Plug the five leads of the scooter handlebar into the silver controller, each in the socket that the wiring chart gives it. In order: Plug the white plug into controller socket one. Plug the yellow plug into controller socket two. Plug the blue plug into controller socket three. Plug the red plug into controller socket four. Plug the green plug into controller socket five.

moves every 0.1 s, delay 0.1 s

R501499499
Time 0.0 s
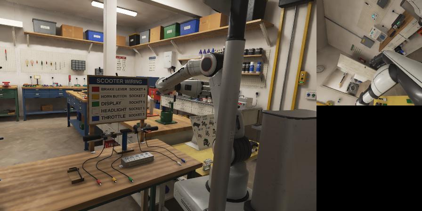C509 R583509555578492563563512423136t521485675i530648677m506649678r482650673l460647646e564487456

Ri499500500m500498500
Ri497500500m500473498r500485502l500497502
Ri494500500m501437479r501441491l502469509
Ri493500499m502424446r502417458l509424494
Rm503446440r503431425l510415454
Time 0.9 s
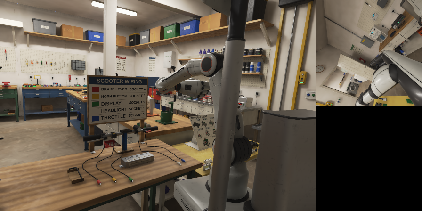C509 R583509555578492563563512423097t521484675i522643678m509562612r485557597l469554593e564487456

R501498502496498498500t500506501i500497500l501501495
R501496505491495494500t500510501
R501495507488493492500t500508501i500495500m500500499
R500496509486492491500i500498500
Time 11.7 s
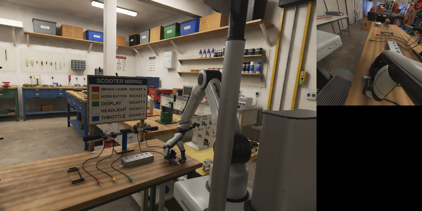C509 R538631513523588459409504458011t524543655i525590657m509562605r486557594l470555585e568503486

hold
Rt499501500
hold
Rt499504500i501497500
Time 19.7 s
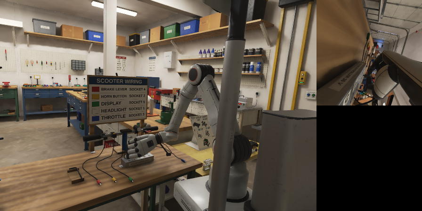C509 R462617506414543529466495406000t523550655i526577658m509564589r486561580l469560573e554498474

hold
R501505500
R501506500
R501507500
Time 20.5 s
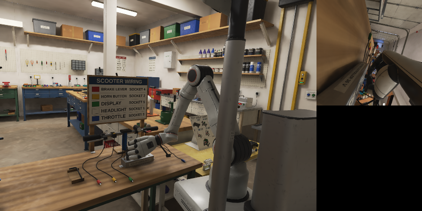C509 R462619506414543529466495406000t521551655i526577658m509564589r486561580l469560573e553500475

hold
hold
hold
R502502499t506518491i504481487
R502499498t506515493i504484490r500501499
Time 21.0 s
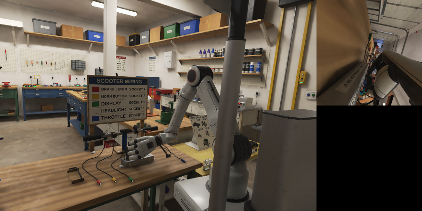C509 R462619506414543528466495406000t520551654i526577658m509564589r486561580l469560573e553500476

R502498498t505513494i503486491
R502497499t505511495i503488492
Rt504510495i502489493
Rt504509496i502490494
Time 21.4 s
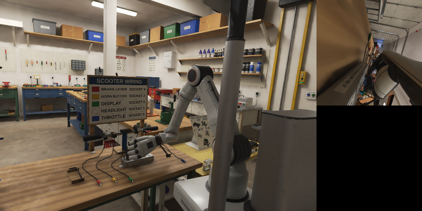C509 R462619506415543529466494406000t521550655i527577658m509564589r486562579l469560573e553499475

Rt503509496i501491494
Rt503508496i502491495
Rt502506497i501493496
R502500499t501502499i501498499
Rt500499500i500501500
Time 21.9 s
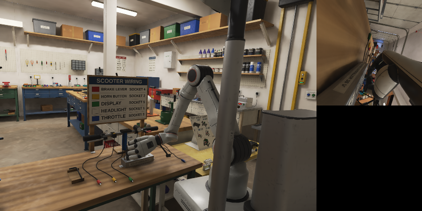C509 R462619506414543528466494406000t522550655i526577658m509564589r486562579l469560573e553499475

Rt500499500i500502500
Rt500498500i500502500
Rt500497500i500503500
R502499499t500494500i499507500m500499503r500499502l500499502
R506498497t501492500i498511499m500499508r500500505l500500504
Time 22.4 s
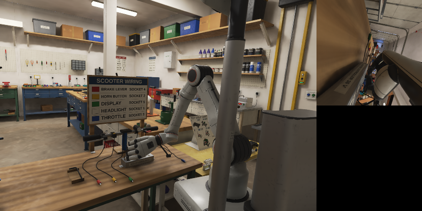C509 R462619506414543528466494406003t522548655i527579658m509564589r486562579l469560573e553500475

R511496495t502496500m500497510r500499506l500498505
R515492492499501498500t501500500m500499510r500495506l502497508
R516490490497502496500t501502500i500501499m500500508r500496506l502497505
R514489488494503492500r500500505l501500503
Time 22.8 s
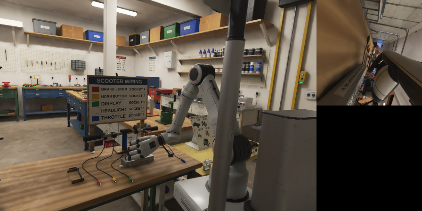C509 R466618504415544529465494406012t524542655i525590657m509561600r486559586l469557579e556497473

R510489488490504488500r500501505l500500503
R505489488489505486500m499500501r500500503
R502490487489505486500r500499502
R500490487489505486500m500500501r500499501l501499501
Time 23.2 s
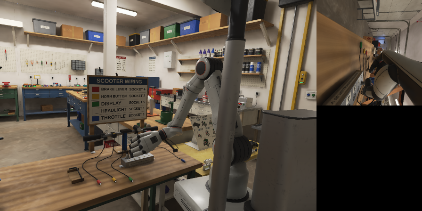C509 R471614499425561527458489410011t524543655i525590656m509562604r486558593l469556584e561490463

R498491486489505487500
R496492486490505487500
R494493485489505487500
R491493485489505486500
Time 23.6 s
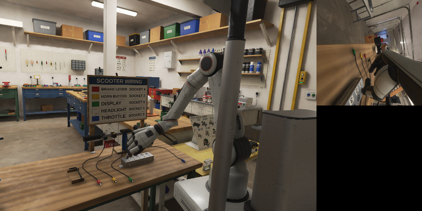C509 R471612493442579522448485416011t524543655i525590656m509562605r486557594l470555585e563487454

R489495485489505486500
R488496484489506487500
R487498484489506487500
R486499484489505487500
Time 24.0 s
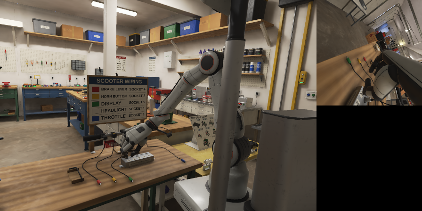C509 R467611486463592512438485423011t524543655i525590656m509562605r486557594l470555585e561486450

R485501485489505487500
R484502485489505488500
R484504486489506488500
R485505487489506487500
